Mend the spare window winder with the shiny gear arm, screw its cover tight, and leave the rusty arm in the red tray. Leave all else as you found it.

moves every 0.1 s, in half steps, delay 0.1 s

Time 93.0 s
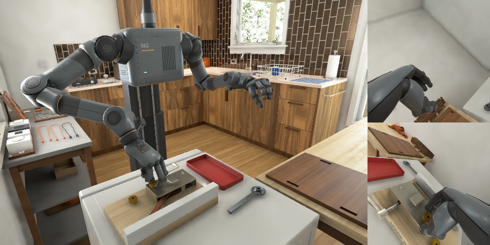C519 R468599401500600502574501433036t517520624i526573625m506573625r487541566e368534450 L575553468515565425487576563036t517479624i526427625m506427624r487460567e527555598

R501502496500612500500e582598540
R500504498500614500500
R498504498500616502500
R500504500500598502500e604548512
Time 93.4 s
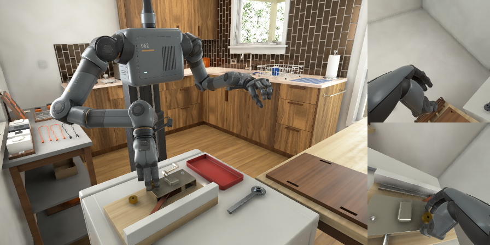C519 R469599400501600501489501401036t517520624i526573625m506573625r487541566e391560461 L575553468515565425487576563036t517479624i526427625m506427624r487460567e527555597

R502502500500554502500
R500500500
hold
hold
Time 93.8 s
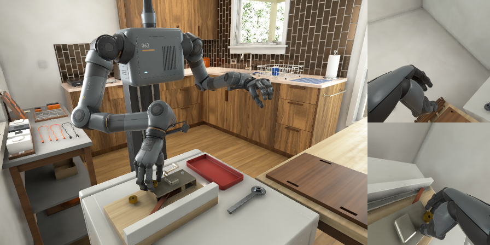C519 R469599400500600501456501410036t517520624i526573625m506573625r487541566e399562461 L576554468515565425487576563036t517479624i526427625m506427624r487460567e527555598

hold
R500500500500496500500t500502500i500498500m500498500
R500500500500494500500t500505500i499493500m500495500
R500500500500492500500t500505500i499490500
